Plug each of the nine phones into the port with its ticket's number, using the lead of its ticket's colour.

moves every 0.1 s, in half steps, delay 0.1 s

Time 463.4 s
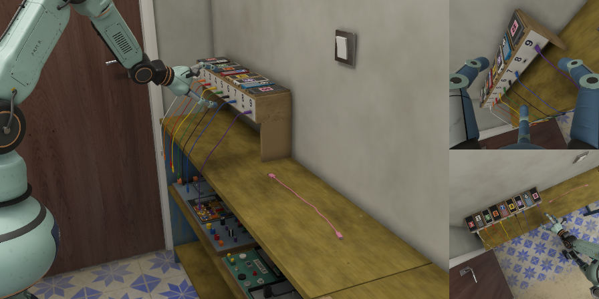C522 R477608644572545553460589480111t500434647i554531646m446531646e404513562

R457500483t500506500i489494500m511494500
R473500490t500508500i490494500m510494500
R488502497t500509500i490494499m510494499
Rt500509500i490494495m510494495
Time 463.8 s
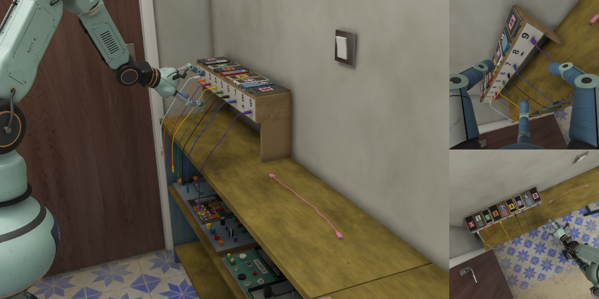C522 R470608642572545553460589480086t500443647i542524646m458524646e401511560

R500500500t500509500i490494491m510494491
Rt500508500i488493488m512493488
Rt500511495i490494491m510494491
Rt500512491i491495495m509495495
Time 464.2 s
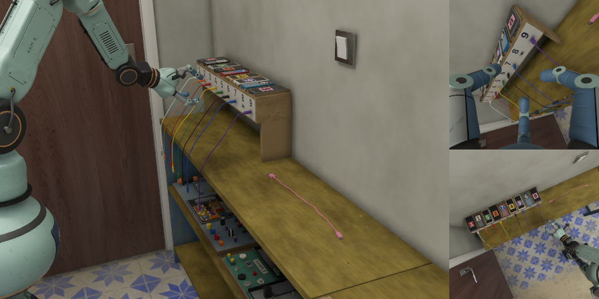C522 R470608642572545552459589480056t500455646i527515634m473516634e401511560

Rt500512489i492495498m508495498 B501498500
Rt500513490i495497499m505497499 B503494500
Rt500510494i496498500m504498500 B506489500
Rt500507497 B509485500
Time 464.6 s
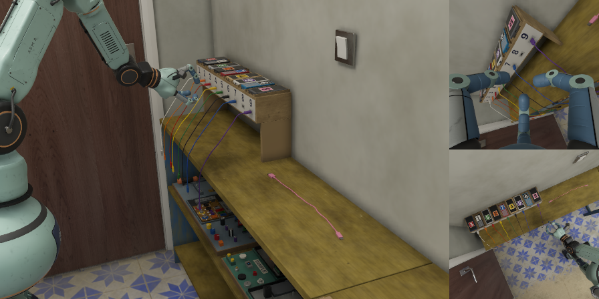C522 R472608640572545552460589480034t500472633i520511633m480511633e403511559

Rt500505499 B511481500
Rt500504500 B512477500
Rt500504500 B514474500
Rt500503499i497498498m503498498 B515471500
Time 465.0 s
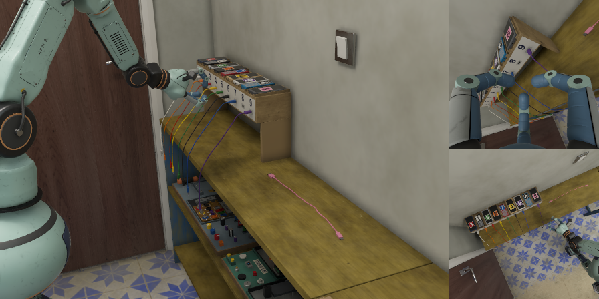C522 R481608634572545552460589480028t500477632i519511633m481511633e412511552

Rt500499500i499500500m501500500 B517468500
Rt500501500 B518466500
Rt500501501i501501501 B520465500
Ri501500500m499500500 B520463500
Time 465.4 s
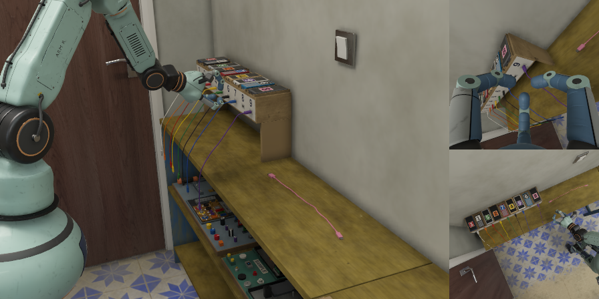C522 R494608624572545552459589480026t500479632i517510633m483511633e425511543

B521462500
B521462500
B520462500
B520463500
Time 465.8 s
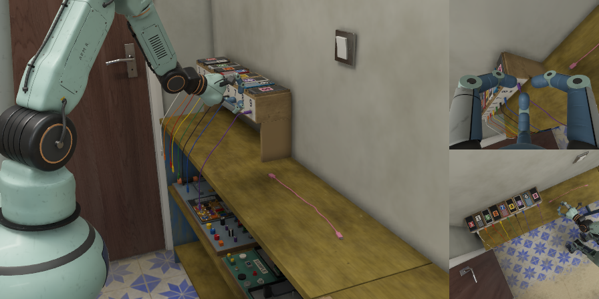C522 R510609613572545552459589480026t500479633i518510632m482510632e441511531

B520464500
B519466500
B517468500
B516471500
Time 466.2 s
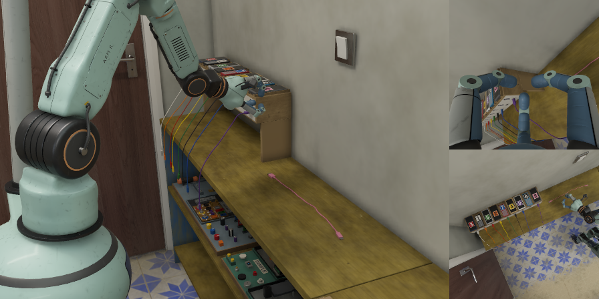C522 R524609603572545552459589480026t500479633i518510632m482510632e454511521

B514474500
B512478500
B510481500
B508485500
